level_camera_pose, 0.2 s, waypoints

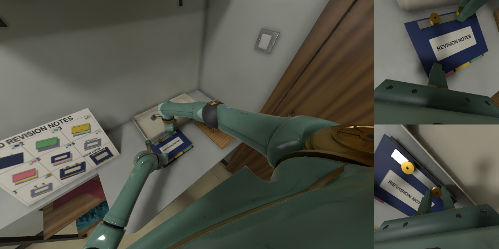R -103 638 464, 1 100 -1, -11 1 99, 24. L -133 644 301, 13 86 49, 98 -18 5, 0. Base. Head -31 50. Camera 681, 0 77 64, 100 0 0
R474660366501600499489501599024 L467661325513586549598482505000 B500500500 E500500

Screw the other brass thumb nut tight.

R474659366501600500539500592000 L467662325513586549598482505000
